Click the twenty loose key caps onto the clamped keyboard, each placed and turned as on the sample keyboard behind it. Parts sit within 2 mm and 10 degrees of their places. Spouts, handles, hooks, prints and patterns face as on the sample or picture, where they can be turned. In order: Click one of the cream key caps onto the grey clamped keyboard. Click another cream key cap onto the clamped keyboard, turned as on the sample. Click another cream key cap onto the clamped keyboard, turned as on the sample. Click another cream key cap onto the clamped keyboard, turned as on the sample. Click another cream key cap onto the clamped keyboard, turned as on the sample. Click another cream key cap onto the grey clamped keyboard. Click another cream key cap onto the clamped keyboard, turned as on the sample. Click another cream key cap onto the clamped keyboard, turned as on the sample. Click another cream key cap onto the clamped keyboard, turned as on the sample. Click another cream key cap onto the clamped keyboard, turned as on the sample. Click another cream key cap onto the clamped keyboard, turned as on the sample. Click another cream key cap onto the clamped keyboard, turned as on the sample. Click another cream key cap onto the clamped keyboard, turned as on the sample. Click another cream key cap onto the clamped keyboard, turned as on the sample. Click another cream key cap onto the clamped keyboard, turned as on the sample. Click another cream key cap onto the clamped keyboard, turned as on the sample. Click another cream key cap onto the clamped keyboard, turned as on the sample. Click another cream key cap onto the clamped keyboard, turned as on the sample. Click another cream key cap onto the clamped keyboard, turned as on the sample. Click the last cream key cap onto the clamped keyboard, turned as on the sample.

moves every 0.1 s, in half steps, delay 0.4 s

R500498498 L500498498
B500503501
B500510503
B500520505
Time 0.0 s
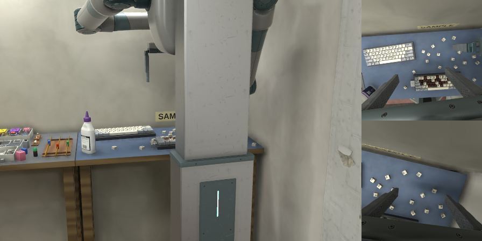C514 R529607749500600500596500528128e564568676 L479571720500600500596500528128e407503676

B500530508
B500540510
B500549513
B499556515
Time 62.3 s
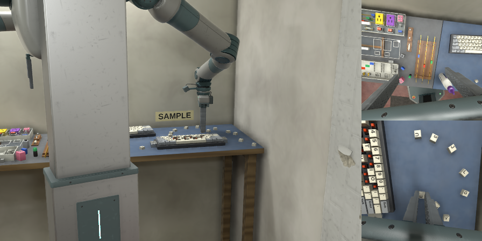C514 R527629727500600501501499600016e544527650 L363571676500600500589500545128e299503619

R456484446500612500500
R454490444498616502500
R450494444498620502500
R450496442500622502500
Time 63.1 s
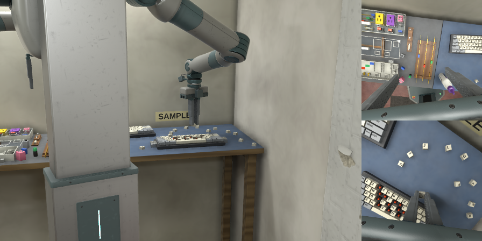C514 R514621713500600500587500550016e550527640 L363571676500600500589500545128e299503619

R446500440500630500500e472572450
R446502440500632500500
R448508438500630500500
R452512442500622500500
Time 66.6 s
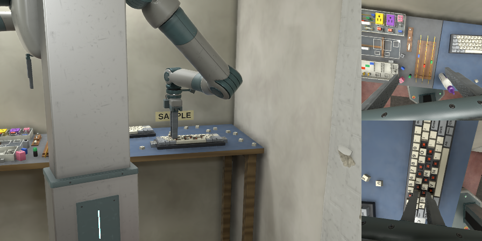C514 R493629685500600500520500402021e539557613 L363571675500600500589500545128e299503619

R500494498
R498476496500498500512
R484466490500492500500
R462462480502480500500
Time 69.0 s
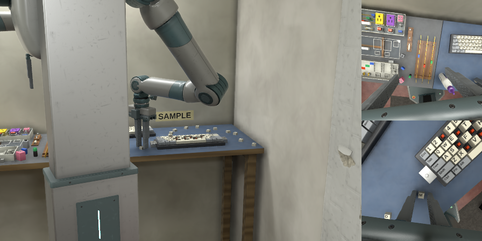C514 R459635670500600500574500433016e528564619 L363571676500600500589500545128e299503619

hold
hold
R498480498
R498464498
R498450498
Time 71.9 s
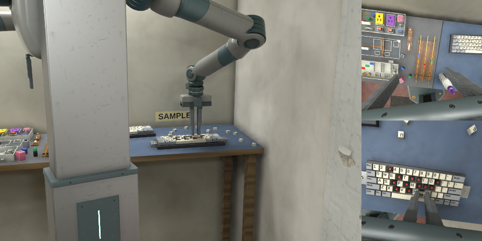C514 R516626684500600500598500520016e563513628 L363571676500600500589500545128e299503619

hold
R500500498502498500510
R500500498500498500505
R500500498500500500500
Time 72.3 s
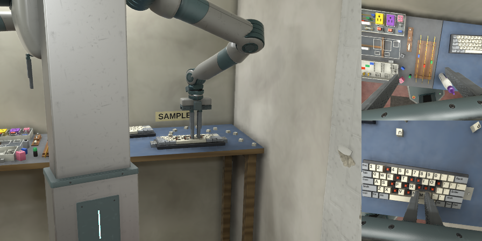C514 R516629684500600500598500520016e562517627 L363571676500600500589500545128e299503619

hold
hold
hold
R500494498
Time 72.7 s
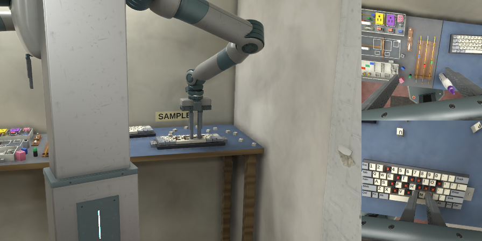C514 R516629684500600500598500521021e562518627 L363571675500600500589500545128e299503619

R502488498
R514486502
R524490504
R524502502
R514512500
R506518498
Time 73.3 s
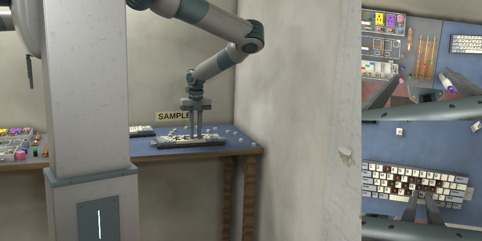C514 R516629684500600500598500520021e562517627 L363571676500600500589500545128e299503619

R500516498
hold
hold
hold
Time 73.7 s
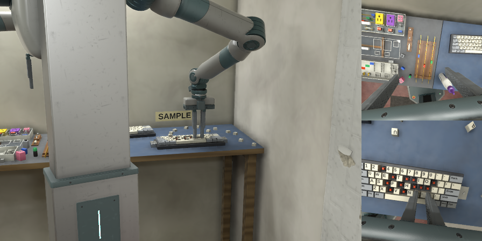C514 R520629685500600500598500520021e563515627 L363571676500600500589500545128e299503619

R500494498
R498476498500500500513
R490464508
R474458522502498500500
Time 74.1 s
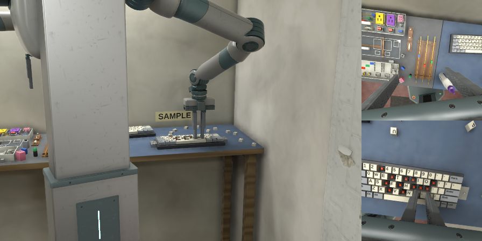C514 R520629685500600500598500520020e562516627 L363571675500600500589500545128e300503619

R448466548e470558512
R424476572500496500500e440618512
R404488594500496500500e406660520
R396496604500494500500e386644548
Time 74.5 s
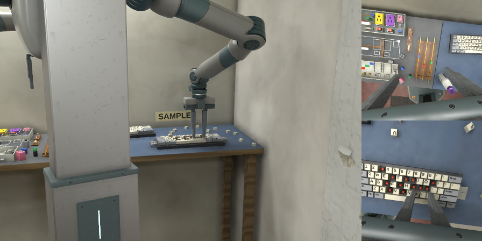C514 R520627686500600500598500520033e563514628 L363572676500600500589500545128e299503619

R392506606e380612570
R396512602502496500500e380580582
R414516582502496500500
R440518558
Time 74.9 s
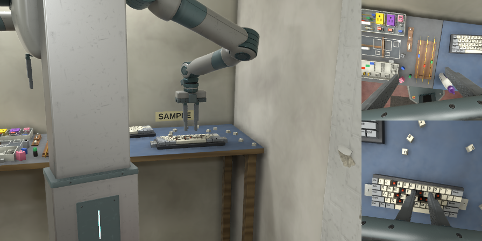C514 R507623699500600500598500522033e550534632 L363571675500600500589500545128e299503619

R468532530
R486546512
R496548502
R500538498
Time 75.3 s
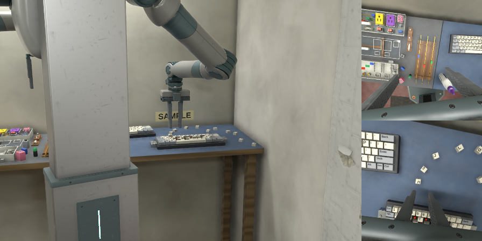C514 R492625714500600499597500524033e536544642 L363571676500600500589500545128e299503619

R498520498
hold
R500500498
hold
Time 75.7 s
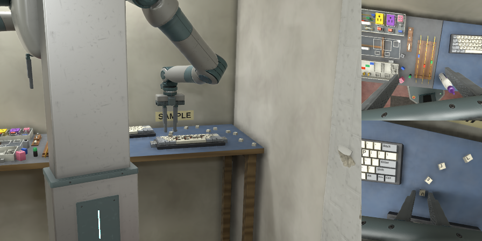C514 R488633718500600500597500525033e528549645 L363571676500600500589500545128e299503619

hold
hold
R500496498500500500477
hold
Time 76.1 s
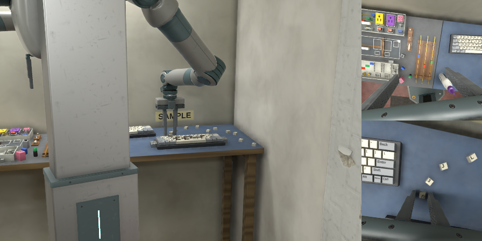C514 R488635718500600500597500525033e528549645 L363571676500600500589500545128e299503619

hold
hold
hold
R498498498500500500494
hold
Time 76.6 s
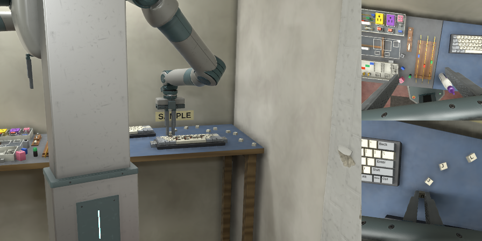C514 R488635718500600500597500525016e528549645 L363571676500600500589500545128e299503619

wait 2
R500476498
R500454496500498500500
R504440494500486500500
R508440486500468500500
R518450478500432500500
R526464468500400500500
R532476462500378500500
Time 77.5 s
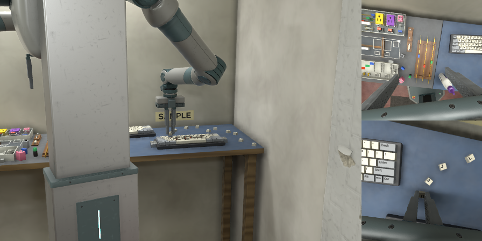C514 R488632718500600500597500525016e529548645 L363571676500600500589500545128e299503619

R534486458500368500500
R534490456500362500500
R534494456500360500500
R536496456500360500500
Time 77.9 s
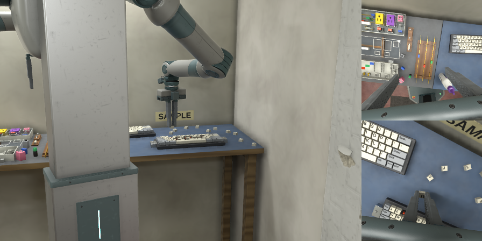C514 R491623715500600500578500563016e539538645 L363571676500600500589500545128e299503619

R536498456500360500500
R536498458500360500500
R536498458500360500500
R536498458500360500500
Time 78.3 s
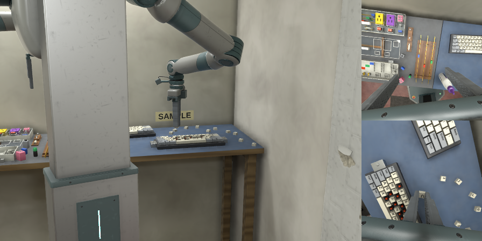C514 R497622708500600501509499600016e548527643 L363571676500600500589500545128e299503619

R536500458500360500500
R534506458500362500500
R532508460500370500500
R526510468500396500500
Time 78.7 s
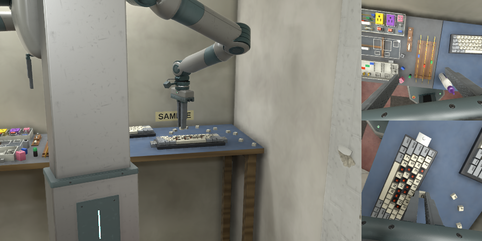C514 R503622701500600501433499574016e554516643 L363571676500600500589500545128e299503619

R518510476500428500500
R510506486500460500500
hold
hold
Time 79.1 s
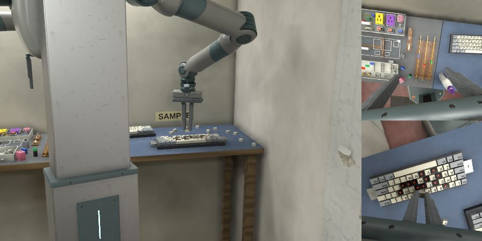C514 R509623696500600501401500513016e557509642 L363571676500600500589500545128e299503619

hold
hold
R498508498
R496516500
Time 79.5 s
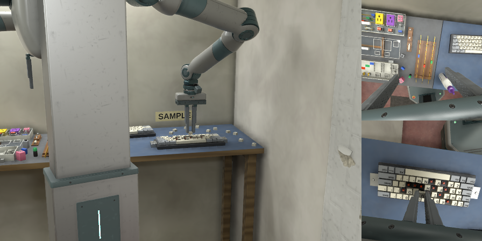C514 R511625693500600500402500480016e558507642 L363571676500600500589500545128e299503619

R496522500
R498518500
R500514500
R500508498
hold
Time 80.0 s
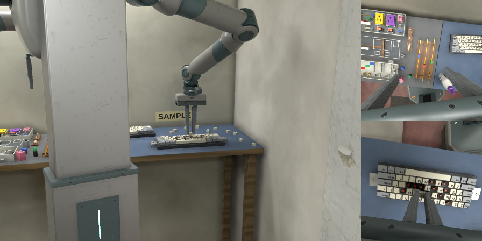C514 R511626693500600500402500480016e558508642 L363571676500600500589500545128e299503619

R500500498500500498510
R500500498500500500505
hold
hold
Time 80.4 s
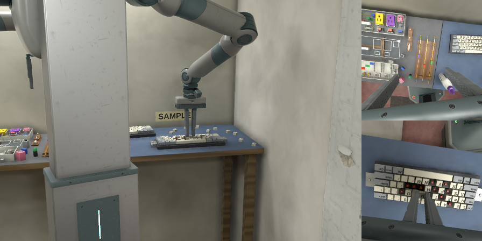C514 R511629693500600500402500480016e557511642 L363571676500600500589500545128e299503619

hold
hold
R500494498
R498488496
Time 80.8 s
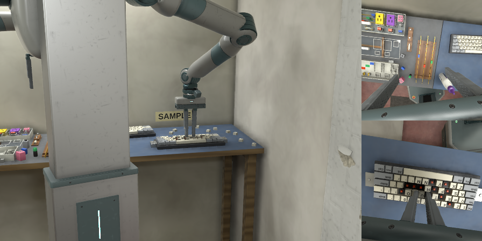C514 R511629693500600500402500480020e557511642 L363571676500600500589500545128e299503619

R486486494
R474490492
R474502492
R484512494
R494518496
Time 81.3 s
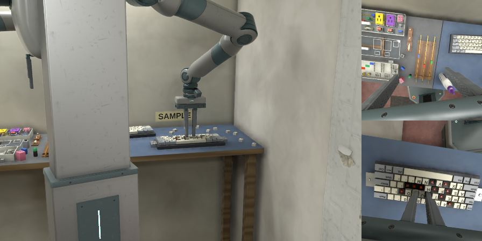C514 R511628693500600500402500480021e557511642 L363571676500600500589500545128e299503619

R500516498
R500514498
hold
hold
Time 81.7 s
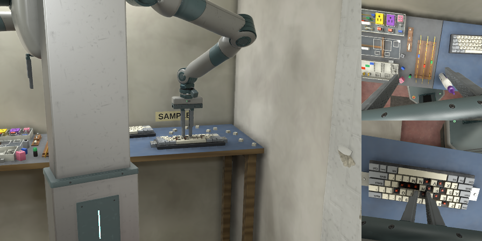C514 R507629692500600500402500480021e556512642 L363571676500600500589500545128e299503619

R500494498
R498476500500500500513
R494464510500504500500
R484460526500510500500
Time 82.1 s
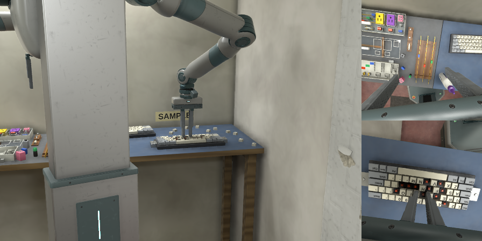C514 R507629692500600500402500480021e556513642 L363571675500600500589500545128e300503619

R468468554500522500500
R454480584500532500500
R444490608500540500500
R440498618500544500500
